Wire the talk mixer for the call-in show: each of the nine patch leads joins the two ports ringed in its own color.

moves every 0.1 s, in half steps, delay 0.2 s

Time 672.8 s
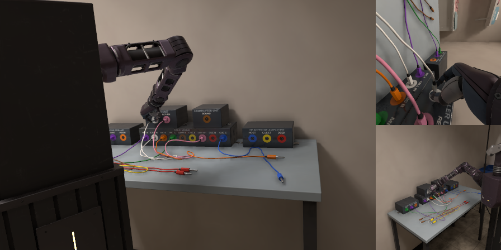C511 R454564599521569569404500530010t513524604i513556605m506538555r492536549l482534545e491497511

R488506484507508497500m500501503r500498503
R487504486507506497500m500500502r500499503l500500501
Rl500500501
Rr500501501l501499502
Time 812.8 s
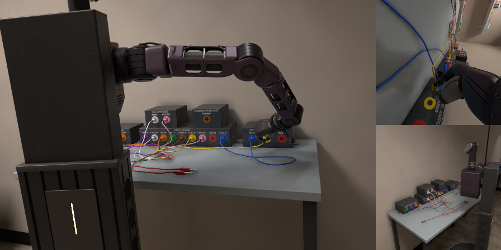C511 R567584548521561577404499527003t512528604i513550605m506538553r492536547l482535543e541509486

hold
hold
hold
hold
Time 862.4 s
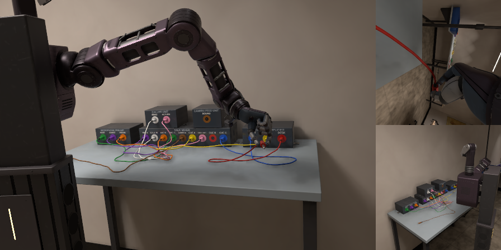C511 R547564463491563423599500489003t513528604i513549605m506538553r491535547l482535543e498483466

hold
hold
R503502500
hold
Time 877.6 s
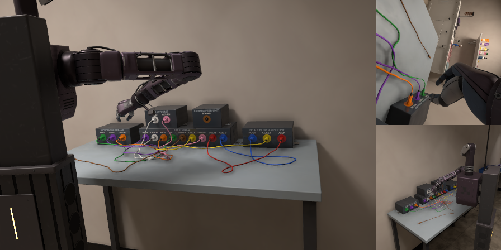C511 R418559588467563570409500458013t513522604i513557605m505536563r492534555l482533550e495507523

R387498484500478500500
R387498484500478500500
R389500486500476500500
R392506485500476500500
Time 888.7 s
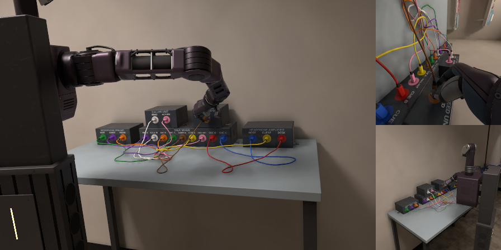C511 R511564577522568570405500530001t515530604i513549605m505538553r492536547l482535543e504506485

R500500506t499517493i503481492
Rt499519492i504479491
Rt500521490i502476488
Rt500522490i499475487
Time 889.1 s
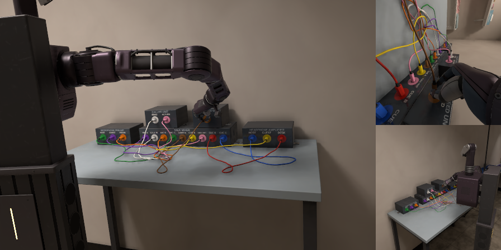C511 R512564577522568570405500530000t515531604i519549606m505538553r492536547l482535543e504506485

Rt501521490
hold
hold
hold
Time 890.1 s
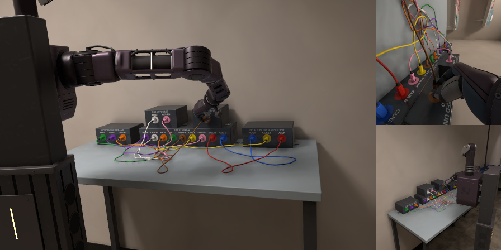C511 R512564577521568570404500530000t514531603i513549606m505538553r492536547l482535543e504506486

hold
Rt500520491
hold
hold
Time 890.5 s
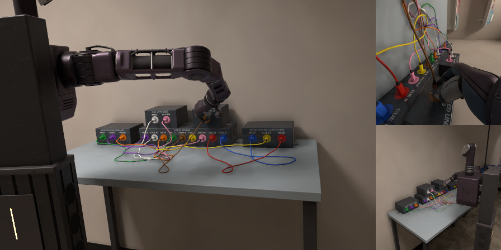C511 R512564578521568570404500529000t514531603i513549606m505538553r492536547l482535543e504506487

R502498504t500510496i502487495
R500498503500500500500t501500500i500499500
R499500501t500498500i500502500
R497500500t500496500i500504500
R494500495501502499500t499494500i500505499m500500502r500500501l500500501
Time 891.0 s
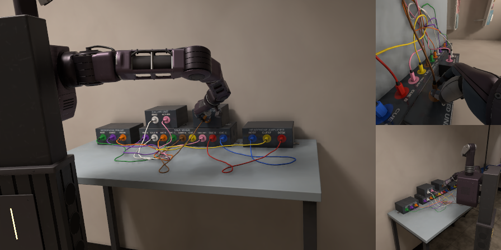C511 R512564578521568570404500529002t515530604i513551606m505538553r492536547l482535543e504506486

R491500489504502498500t498494500m500500503r500500503l500498504
R489500482506506497500t499497501i500502500m500499503r500498505l500499503
R489502482508508497500t499499501m500499506r500499503l501498504
R491502483508508497500m500500504r500498503l500500502
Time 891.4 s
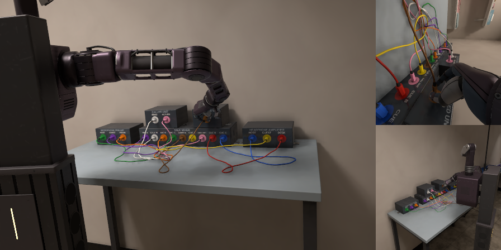C511 R511565576523566571405500531010t513524604i513556605m505537555r492535550l481534546e504506483

R492502485m500501503r500499503
R494500492501502499500m500500502l500500501
Rm500500502l500500501
R497498500r500500502l501499502
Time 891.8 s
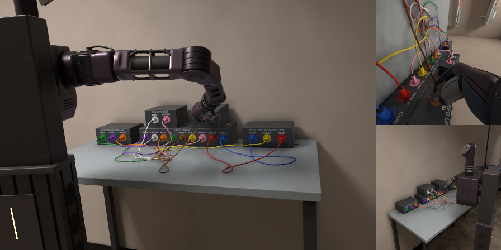C511 R510565573527563573406500535010t513524604i513556606m505537560r492534554l482534548e503506478

Rm500500502r500500501
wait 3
R496498502501502501500
hold
hold
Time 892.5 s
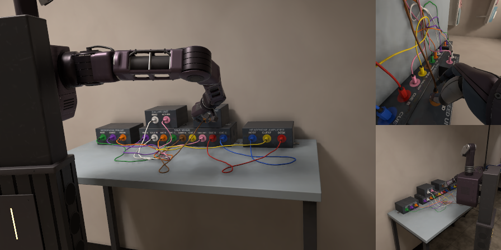C511 R510565573527563573406500535010t513524604i513556606m506537562r492534555l482533550e503506478

hold
Rt500505500i500494500
hold
Ri500493500
Rt499505500
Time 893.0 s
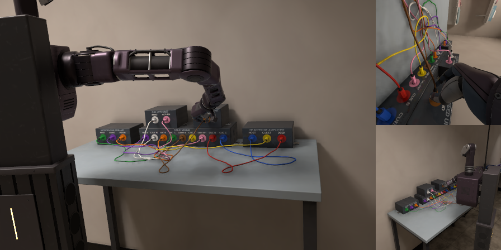C511 R510565573528563573407499536005t513527605i513552606m506537563r492534555l482533550e503506478

Rt500505499i501493498m500500499
Rt500502500i500498500m499500500
R499498501t500504498i501494498m500500499
R500498506t501509497i502490497m500500497r500500498l500500498
R503496508t501508497
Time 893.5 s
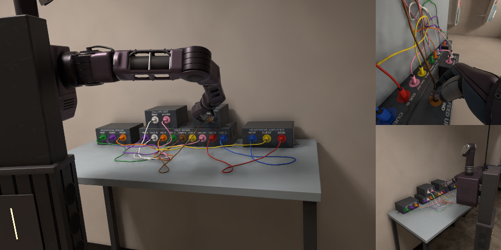C511 R510565573528563573407499536000t513530605i513548606m505537562r492534555l482533550e503506478

R505496510m500500497r500500497
R505496510t499508497m500500497l501500498
R503498511501500499500r500500498
Rt499508498i500493497m500500497r500500498l501501498
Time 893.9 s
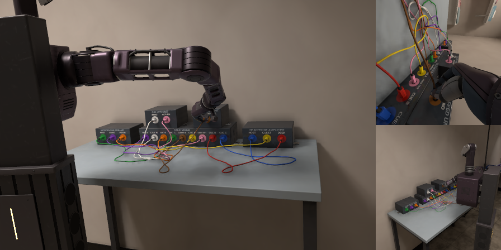C511 R510565574527563573407499536000t514530604i515546605m505537558r492534552l482533547e503506479

hold
Rt499509497i501492497m500500498r500500498l500500498
Rt499510497m500500498r500500498l500500498
Rt499511496i501492497m500500498r500500498
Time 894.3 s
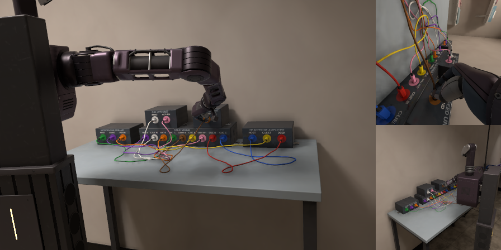C511 R510565574527563573407500536000t514530604i514545605m505537555r492534550l483533545e503506479

Ri501491496m500501498l500501499
R502500513r499501499
R505500515
R507498522t500516494i502487495l500501499
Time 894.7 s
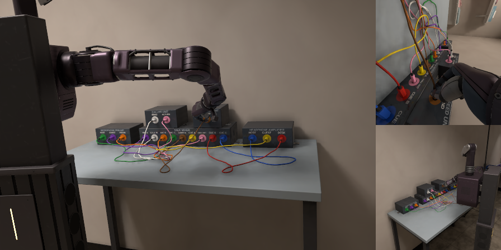C511 R510565574527563573407500536000t514530604i514545605m505538553r492534549l482534544e503506479

R507498528t501519492i503484493r500501499
R509498532t501520492i503482492
R510502528t501514495i503486494
Rt500505499i501495499
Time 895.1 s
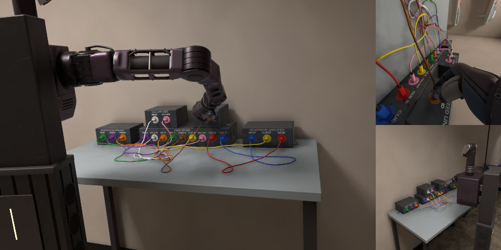C511 R511564575527563573406499535000t515531604i514545605m505538553r492535547l482535543e503506482

R510502522t498498500i498501500r500499501
R506504514t496496500i495503499
R505502510t497494500i497504499
R496502496t496493500i498506499m500499504r500500503l500499501
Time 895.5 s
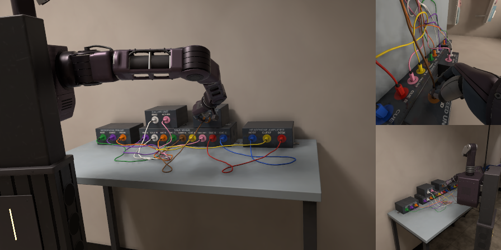C511 R511564576527563573406499535001t517530604i515549606m505538553r492534548l482535543e504506483

R491496483t498494500i499508500m500499503r500499503l500498505
R489494482t499498500i499506500m500499506r500500506l500499503
R492496488i500502500m500500504r500500504l500499502
Rl500500501
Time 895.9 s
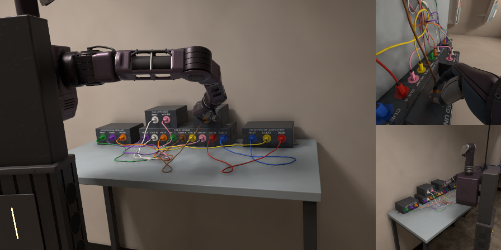C511 R511564576528562573407500536012t513522604i513556605m505537556r492533551l482533546e503506480

R499500499m500500502r500500502
Rm500500502l500500501
Rl500500501
Rm500500502l500500501
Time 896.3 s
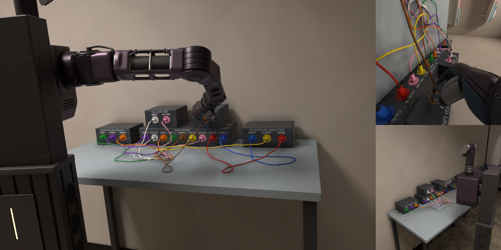C511 R511564574528562573407500536011t513522604i513557605m506536562r492534555l482533548e503506479

Rl500500501
Rl501500502
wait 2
R494492495t500496500i500504500
R492484488
R487474469
R481468453e487502440
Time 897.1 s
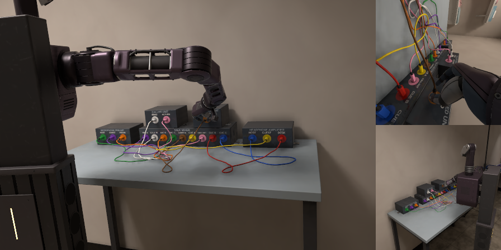C511 R510564574528562573407500536014t513521604i513558605m506537562r492534556l482533550e503506477

R471470433e482500424
R466476421e473500414
R465482411
R463486410
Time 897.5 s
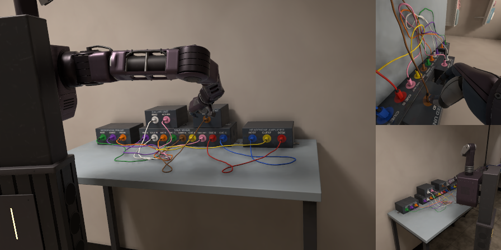C511 R506558563528562573407500536017t513519604i513561605m506537562r492534556l482533550e499505462

R465490411
R466490418
R474492439
R483494463
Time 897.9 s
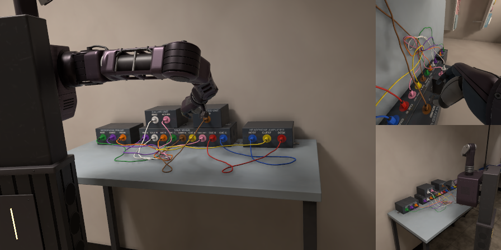C511 R499555544528562573407500536017t513519604i513561605m506537562r492534556l482533550e490503444

R491498483
hold
hold
hold
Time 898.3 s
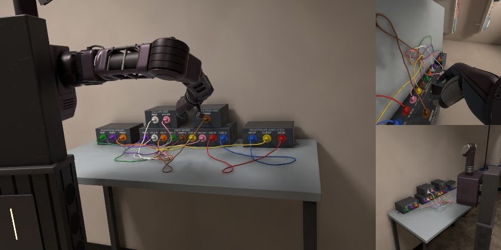C511 R496554537528562573407500536017t513519604i513561605m506537562r492534556l482533550e487502440

hold
hold
hold
hold
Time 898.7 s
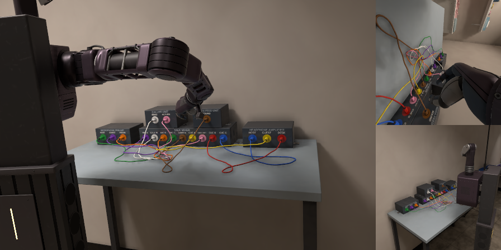C511 R496554537528562573407500536017t513519604i513561605m506537562r492534556l482533550e487502440

hold
hold
hold
hold
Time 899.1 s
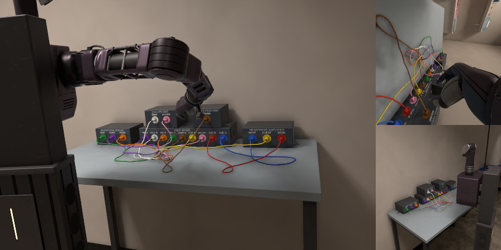C511 R496554537528562573407499536017t513519604i513561605m506537562r492534556l482533550e487502440

done
